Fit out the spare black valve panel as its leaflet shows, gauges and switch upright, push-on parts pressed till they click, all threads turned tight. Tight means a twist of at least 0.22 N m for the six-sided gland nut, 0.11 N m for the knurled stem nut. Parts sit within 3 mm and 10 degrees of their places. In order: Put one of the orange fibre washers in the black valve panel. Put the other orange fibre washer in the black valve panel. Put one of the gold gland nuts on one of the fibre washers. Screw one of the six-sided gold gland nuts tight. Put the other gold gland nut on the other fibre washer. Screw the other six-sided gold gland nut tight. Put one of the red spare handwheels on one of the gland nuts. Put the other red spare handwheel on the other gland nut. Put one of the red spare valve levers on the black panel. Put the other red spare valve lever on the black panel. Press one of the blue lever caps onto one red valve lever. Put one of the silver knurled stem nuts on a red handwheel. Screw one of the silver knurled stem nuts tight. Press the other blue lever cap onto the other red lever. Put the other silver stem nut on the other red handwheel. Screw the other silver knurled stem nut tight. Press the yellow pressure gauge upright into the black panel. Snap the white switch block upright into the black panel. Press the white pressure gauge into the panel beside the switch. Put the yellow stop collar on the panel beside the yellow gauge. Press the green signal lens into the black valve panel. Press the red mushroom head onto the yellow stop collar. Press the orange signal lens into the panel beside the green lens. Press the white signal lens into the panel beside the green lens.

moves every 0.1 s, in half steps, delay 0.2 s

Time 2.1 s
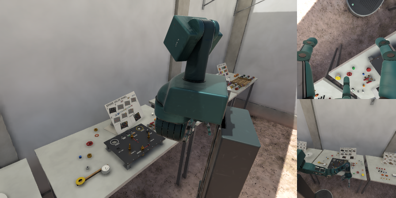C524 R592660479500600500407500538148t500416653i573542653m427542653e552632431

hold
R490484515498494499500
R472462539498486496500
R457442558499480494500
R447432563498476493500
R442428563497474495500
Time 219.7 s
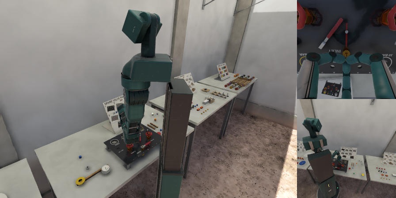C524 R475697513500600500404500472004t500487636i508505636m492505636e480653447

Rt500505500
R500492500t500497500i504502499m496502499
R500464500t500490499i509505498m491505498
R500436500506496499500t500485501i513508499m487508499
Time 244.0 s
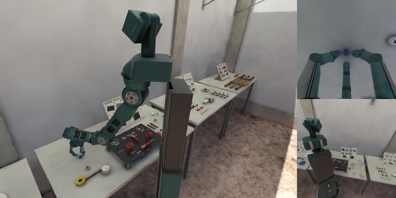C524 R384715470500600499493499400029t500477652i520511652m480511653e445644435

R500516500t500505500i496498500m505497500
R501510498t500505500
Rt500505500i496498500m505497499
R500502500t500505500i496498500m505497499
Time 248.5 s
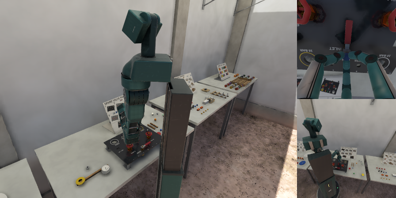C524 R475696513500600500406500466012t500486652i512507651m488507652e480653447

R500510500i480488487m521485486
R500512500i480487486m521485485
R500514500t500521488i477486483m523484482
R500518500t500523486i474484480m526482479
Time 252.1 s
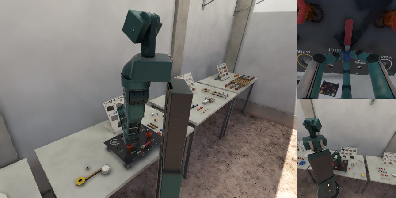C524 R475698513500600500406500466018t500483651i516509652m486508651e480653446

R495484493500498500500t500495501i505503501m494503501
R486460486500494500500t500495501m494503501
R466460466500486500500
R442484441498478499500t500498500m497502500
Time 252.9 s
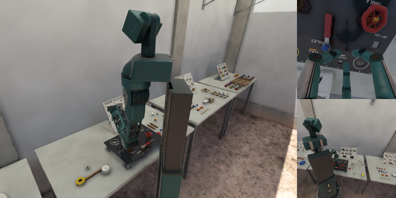C524 R461693500501600500414501449033t500475652i521512653m478512652e479655439

R427522428499464502500
R428522430499462502500
R430522431499462502500
R431522432499464502500
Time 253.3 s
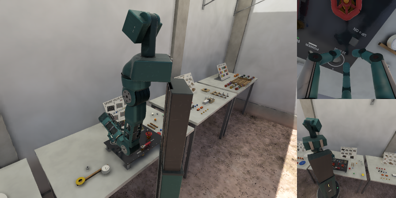C524 R446698485501600500430501428034t500475653i521512653m478513652e481656430

R430522434499464502500
R430522434499462502500
R429520433499462502500
R428520430499464502500
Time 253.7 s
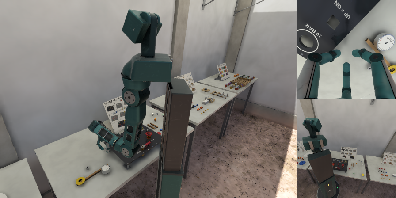C524 R429703468501600501456501410034t500475653i521512653m478513652e480657426

R427522428499464502500
R425522427499464502500
R433518436499470502500
R446514449499476502500
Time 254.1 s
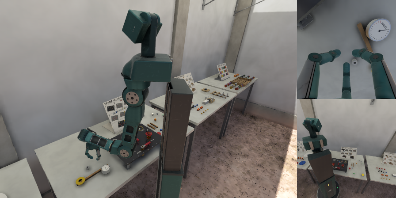C524 R414707453501600501481501402034t500475653i521512653m478513652e475656424

R467510467499486502500
R487504487499494502500
R497500497
hold
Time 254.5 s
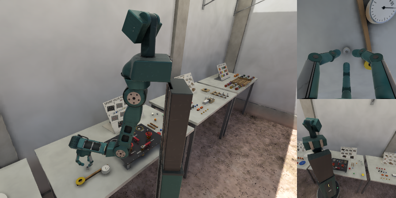C524 R406710445501600501493501400034t500475653i521512653m478513652e471655423

hold
R500506500
R500516500
R500526500
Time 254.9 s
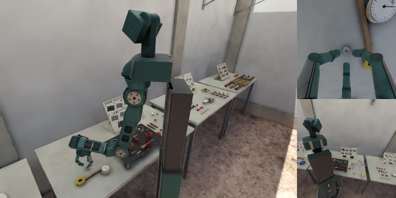C524 R406710445500600500493500400034t500475653i521512653m478513652e471655423

R499530502
R499530502
R500526500t500501500i499500500
R500520500t500505500i495497500m504498500
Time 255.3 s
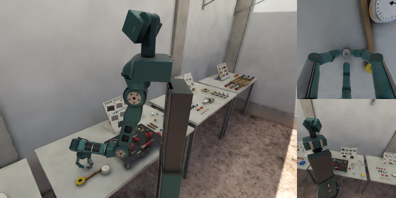C524 R406716445500600500493500400034t500475653i521512653m478513652e470655423

R500512500t500505500
R500506500t500505500i495497500m504498500
Rt500505500i495497500m504498500
R500502500t500505500i495497500m504498500
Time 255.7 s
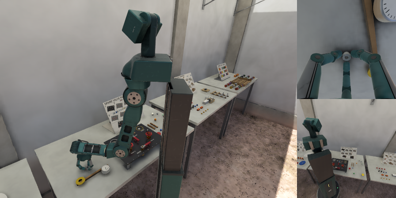C524 R406719445500600500493500400024t500480653i517510653m482511652e470655423

R500502500t500505500i495497500m504498500
R500502500t500500499i499500499m504498500
Rt500502499i497498499m501500500
Rt500506497i492495496m506497497
Rt500511496i487492493m510494494
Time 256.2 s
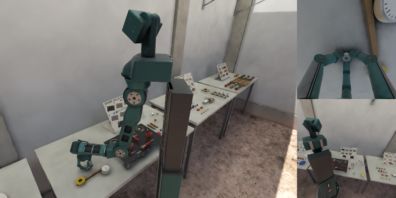C524 R406719445500600500493500400017t500483653i514508653m485509653e470655423

Rt500509496i489493494m509495495
R500490500
R500470500
R500446500
R500426500
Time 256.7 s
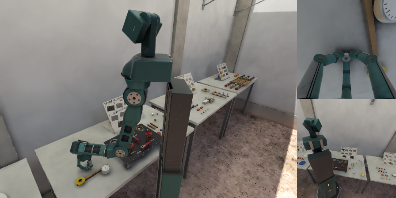C524 R406718445500600500493500400015t500484653i513508653m486508652e471655423

R500418500
R500418500t500510495i487492493m510494494
R500428500498500499500t500512495i486491492m511493494
R500444500i486491492
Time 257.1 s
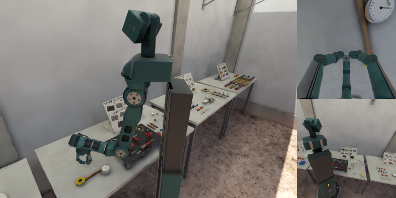C524 R406702445500600501493501400015t500484652i513508653m486508652e470655423

R500466500i486491492m512493494
Rt500510495i488492493m510494495
R500498500t500509496i490493495m508495496
Ri490493495
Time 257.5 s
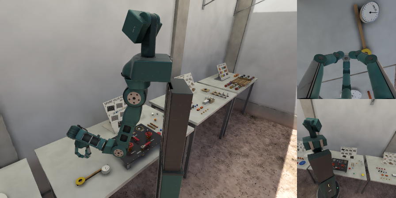C524 R406692445500600500493500400015t500484653i513507653m486508652e468654423

Ri490493495m508495496
Ri490493494 B497500501
B490500504
Ri490493494m508495496 B481500509
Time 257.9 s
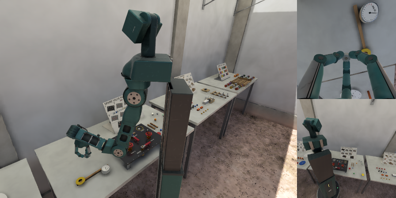C524 R406692445500600500493500400015t500484653i513508653m486508652e468654423

Ri490493495 B471500514
Ri490493495m508495496 B461499519
R506496499i490493495m508495496 B453499523
Ri490492494m508495496 B446499525
